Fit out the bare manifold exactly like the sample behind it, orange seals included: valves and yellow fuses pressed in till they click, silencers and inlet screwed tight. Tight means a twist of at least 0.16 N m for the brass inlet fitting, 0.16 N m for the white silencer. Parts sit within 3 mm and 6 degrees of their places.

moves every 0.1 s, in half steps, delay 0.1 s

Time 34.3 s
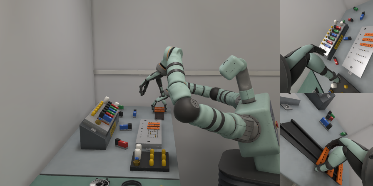C513 R532631693499600500400499507066t513500604i517578605m503579605e628603694 L514570552500600500591500459080t513510603i518411604m503410605e542568481

Rt500507501i500497501m500499500
Rt500514501i500493501m500496500
Rt500519500i500489501m500494500
Rt500517500m500493500
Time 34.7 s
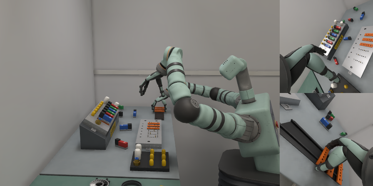C513 R532631693499600500400499507063t513502605i518578606m503579605e627603694 L514570552500600500591500459080t513510603i518411604m503410605e542568481

hold
R501486498t501516500
R503474495
R499466478
R495462454
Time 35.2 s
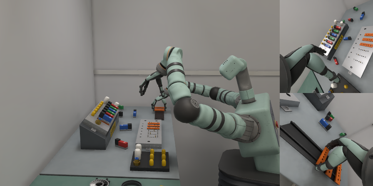C513 R532629692499600500400499507063t513502605i518578606m503578605e627602694 L514570552500600500591500459080t513510603i518411604m503410605e542568481

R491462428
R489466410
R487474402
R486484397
